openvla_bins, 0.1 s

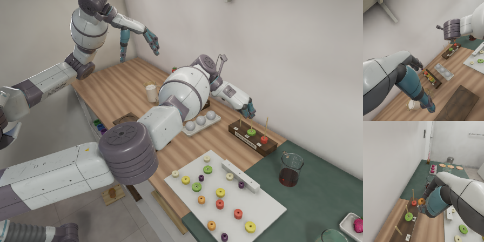R 253 -30 942, 47 53 70, 53 46 -71, 7, tips 21 39 153, 23 78 154, 9 55 78. L -174 -275 990, 11 79 60, -94 28 -20, 119, tips 22 14 152, 30 -130 154, 6 -130 154. Base. Camera 756, -11 -79 -60

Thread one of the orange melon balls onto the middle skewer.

131 122 129 127 127 128 0 128 128 128 128 128 128 128 128 128 128 128 128 128 128 128 255 128 128 128 128 128 128 128 128 128 128 128 128
